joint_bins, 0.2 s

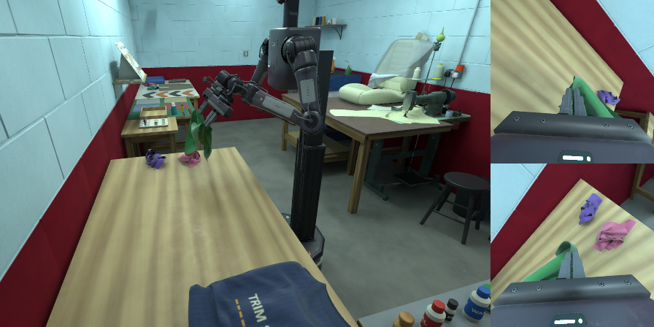R joints 19 21 -50 119 9 -85 78, 501 -19 1114, 65 9 -75, -38 -82 -43, 2. L joints -7 29 -21 133 14 -81 65, 477 201 1114, 65 9 -75, 56 -73 40, 2. Torso joints 911. Base. Camera 511 1380 1463, -16 -89 -42, -99 17 0

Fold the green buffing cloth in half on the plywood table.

124 126 133 126 123 129 119 0 112 103 154 128 116 134 98 0 128 128 128 128
